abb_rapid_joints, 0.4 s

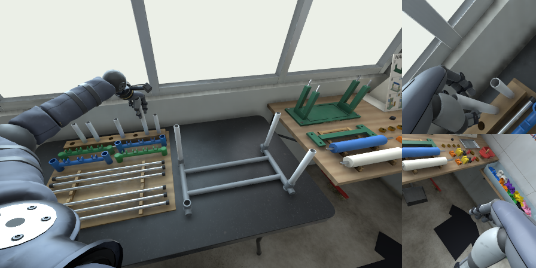R joints 98 97 -67 130 -103 96 -124, 381 -440 343, 0 0 -100, 88 -48 0, 96, tips 15 -12 123, 21 106 124, 4 106 125, -13 107 122, -28 104 102. L joints 53 73 -49 82 62 -65 30, 569 550 163, -6 0 -100, -93 -37 5, 24, tips 15 -28 124, 23 -68 125, 6 -66 125, -10 -41 65, -21 -39 59. Torso joints 640. Base. Head 26 43. Camera 125 36 617, 66 32 -68, 43 -90 0
T_ROB_R: MoveAbsJ [98.5,97.1,-67.2,129.5,-103.0,95.8,-123.5], vmax, fine, tool0;
T_ROB_R: g_MoveTo 96.0;
T_ROB_R: Set_thumb [14.9,-12.0,123.1];
T_ROB_R: Set_index [21.1,105.6,124.2];
T_ROB_R: Set_middle [3.9,106.3,125.3];
T_ROB_R: Set_ring [-12.5,106.7,121.6];
T_ROB_R: Set_little [-28.1,104.4,102.2];
T_ROB_L: MoveAbsJ [53.5,72.7,-49.0,82.3,61.8,-64.8,30.4], vmax, fine, tool0;
T_ROB_L: g_MoveTo 24.2;
T_ROB_L: Set_thumb [15.3,-28.1,123.7];
T_ROB_L: Set_index [23.5,-68.4,125.0];
T_ROB_L: Set_middle [6.0,-66.1,124.8];
T_ROB_L: Set_ring [-9.7,-40.7,64.8];
T_ROB_L: Set_little [-21.2,-38.9,58.6];
Set_torso [640.4];
Set_base [0.0,0.0,0.0];
Set_head [25.7,43.0];

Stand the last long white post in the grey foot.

T_ROB_L: MoveAbsJ [49.8,72.0,-50.0,81.2,60.5,-60.1,31.7], vmax, fine, tool0;
T_ROB_L: g_MoveTo 28.1;
T_ROB_L: Set_thumb [15.1,-25.7,124.6];
T_ROB_L: Set_index [23.3,-68.1,125.0];
T_ROB_L: Set_middle [6.0,-68.6,125.4];
T_ROB_L: Set_ring [-9.8,-41.0,65.9];
T_ROB_L: Set_little [-21.2,-38.9,60.2];
